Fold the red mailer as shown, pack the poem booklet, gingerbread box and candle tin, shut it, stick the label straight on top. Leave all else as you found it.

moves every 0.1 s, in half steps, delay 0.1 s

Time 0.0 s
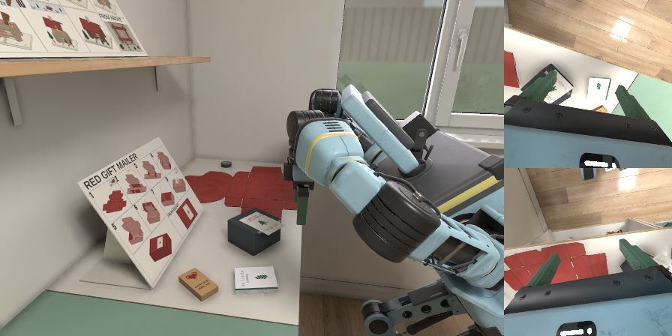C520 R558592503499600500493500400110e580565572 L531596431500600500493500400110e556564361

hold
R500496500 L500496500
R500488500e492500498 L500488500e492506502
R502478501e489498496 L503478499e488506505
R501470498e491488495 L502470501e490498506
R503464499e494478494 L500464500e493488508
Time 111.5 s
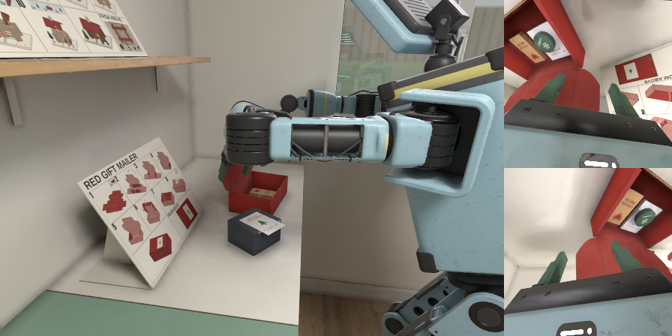C520 R511597570455588488526500403083e613550568 L486598496472588538419500441082e500541398

R477500496499500497500 L486500517499500497500
R452500491499500495500 L472500537498500496500
R443500488499500495500 L465502544499498495500
R445500491500502496500 L468502539499498495500
R465498493 L479498527
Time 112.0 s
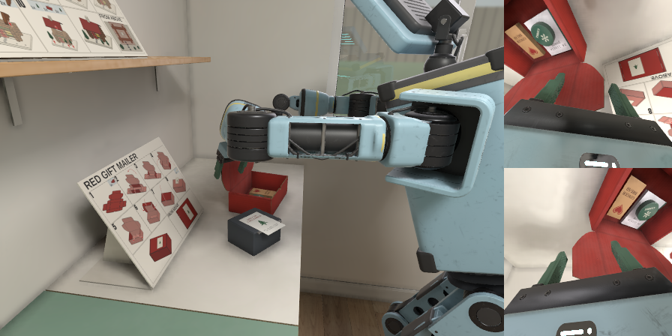C520 R503598568457590487526498403083e603549560 L481598502475589537420502441082e500542405

hold
R499498502500500500500 L499498502500500500500
R501500503500500500469 L500500500500500500469
hold
hold
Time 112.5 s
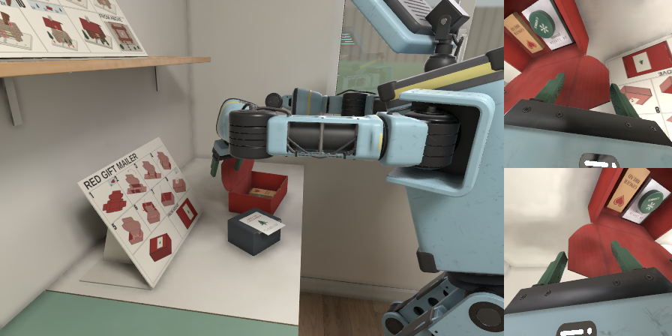C520 R499597567458590487525497403077e596548552 L478598506476590536420503440077e500542409

R500500500
R499500497500500500485 L502498501500500500490
R504500498501506503500 L505498499502494504490
R509500492502512508496 L515498497504486509494
R518500492505518512500e558502559 L520498493503482511500
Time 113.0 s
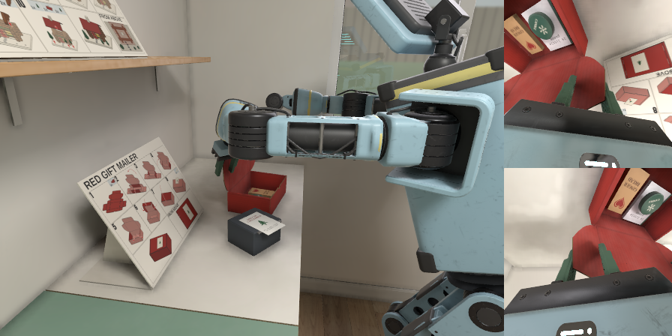C520 R499597568458590488523498403039e598548554 L478598505474590536421502439043e500542408

R524502491504522514490e561498558 L526500492504478514488
R530502488504526516500e565498556 L530502492507472516500
R535506483503530518490 L535506492509468517491
R534506478502532520500 L537504496510468519500
R531510479500534521490 L536508498511468518490
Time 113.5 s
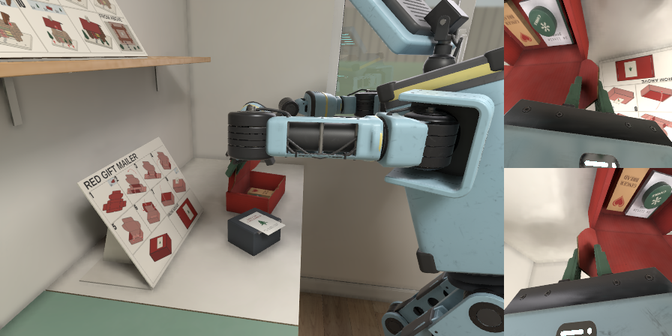C520 R506598565445583503502504400022e614549569 L485599503456583533436497423022e500542408

R527512474500532521500 L535510504512466516500
R522512478500532521493 L528512507511466518492
R517514475500530521500 L530512513511470518500
R512514479500532521495 L524512511513470517500
R508512479497530521500 L520512514516472516500
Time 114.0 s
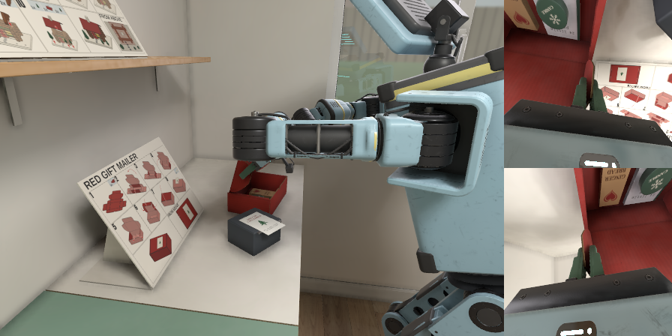C520 R512600558433571520473502404008e622554573 L494601504435571526461499408007e502547419

R506514485499524522500 L516514509514476520500
R509518489504512525500e515538497 L514516504512488523500e514506540
R511520493507504527500 L514520499510496527495e512492535
R513520494507500527500 L514518496509500528500e513490538
R512522495509498528500 L514522496508500530500e517498542
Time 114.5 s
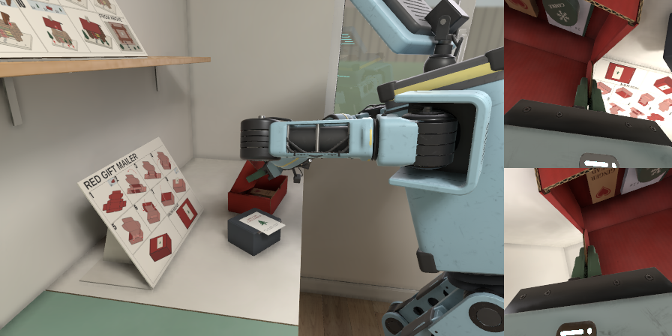C520 R515604555422553533458495409003e626564572 L499605506419554524476506403003e506550430

R512524495510500531500 L512524495509500533500e521506547
R510526494511500532500 L511526497510500534500e530504556
R510528494510500534500 L511528497510500534500e538498570
R510522494509498528500 L510520499507500527500e537496563
R505512496 L505512499504500514500e521500535
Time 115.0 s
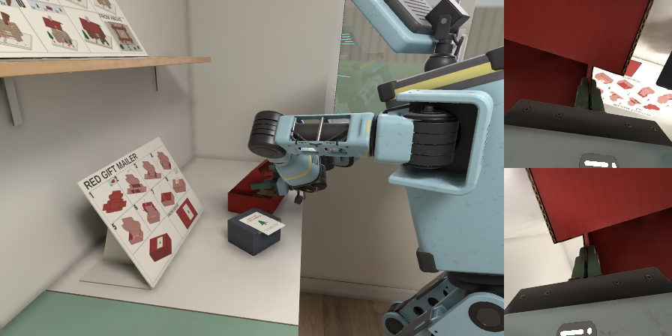C520 R518610554410524537460492409003e634580569 L501611505407524528473508404002e513550444

Le507500511
L499500502
hold
R499502497500498500529
hold
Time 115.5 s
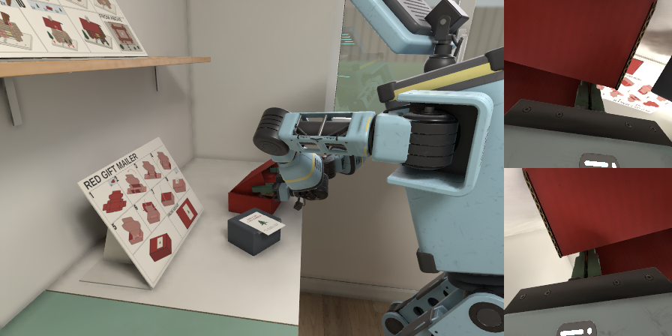C520 R518611553409518538460492409003e635583568 L502612504406518529473509404002e515550448

hold
hold
hold
hold
R509498501499502495500
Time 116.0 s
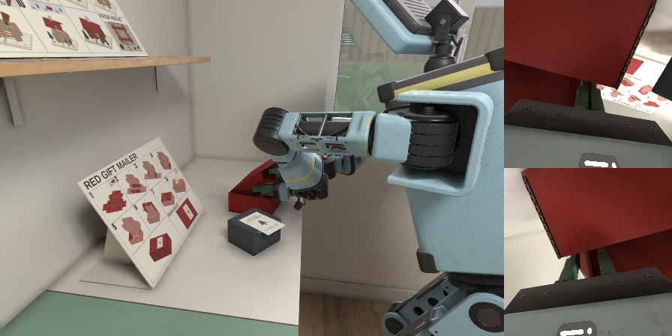C520 R518612553409517537461492408032e636584568 L502612505406518529473508404002e515550448

R529498494497506482500
R546498488495508472500
R553498484493510468500
R552498486493510468500e503470515
R552498486493508468500e499470513
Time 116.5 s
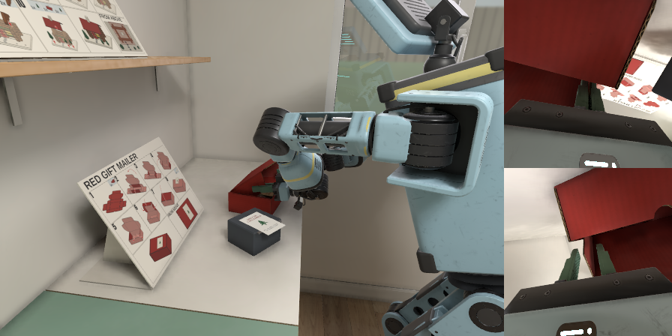C520 R528611550416537541455496411032e637580571 L502612505406518529473508404002e515550448

R548494498494506471497e504468516
R536488521491504476500
R526478543490502481497
R522476550491500483500
R519466543495492481505
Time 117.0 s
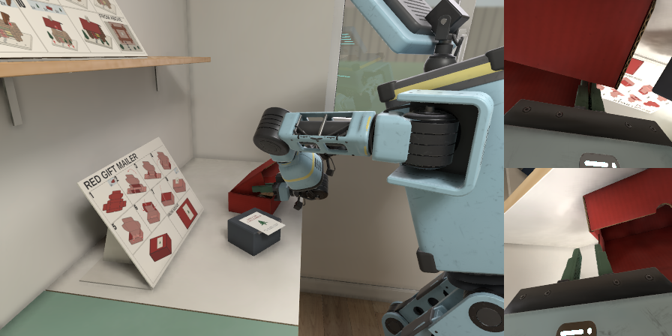C520 R538608554428557540451500413026e641571576 L502612505406518529472508404002e515550448

R510444527502474476500
R504426516509458473509
R504420514512452472500e514410520
R501420510510452471505
R495420504510452471500
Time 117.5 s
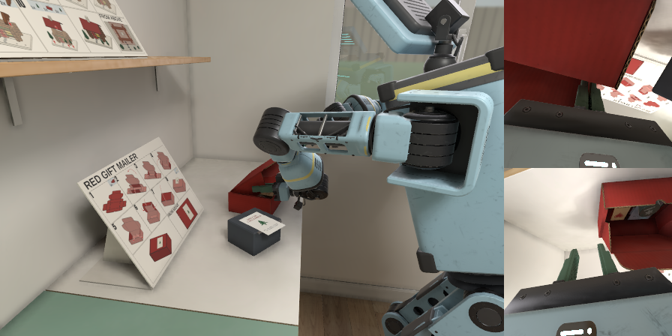C520 R541591561434572523481514403041e647553582 L502612505406518529472508404002e515550448

R487426490510452471505
R473438471511452469500
R463458453513452470505
R455478442512452472500
R451492437510452471505
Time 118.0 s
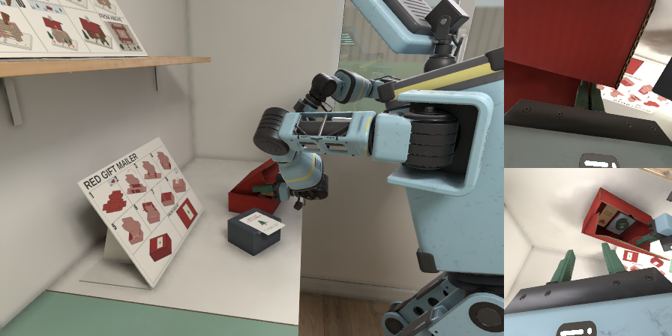C520 R535575553450586504530522407051e637537580 L502612505406518529473508404002e515550448

R450498434510452471500
R452504435512452472505e404476442
R453516438512452472500
R455530446512452472504
R461552459512452472500
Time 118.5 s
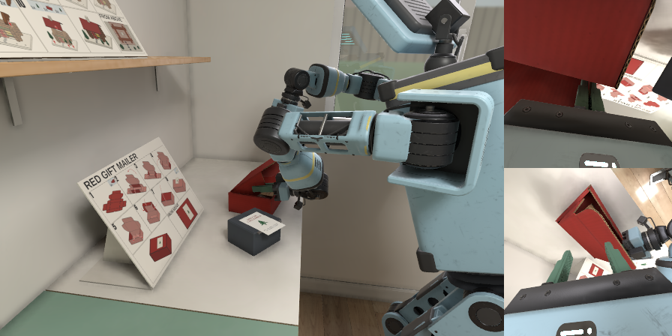C520 R522576536476597496572515432065e611531566 L502612505406518529473508404002e515550448

R470554476512452472505
R483542490512452472500
R492522498509462480500 L498500499500498500530
R500510500506480490500
hold
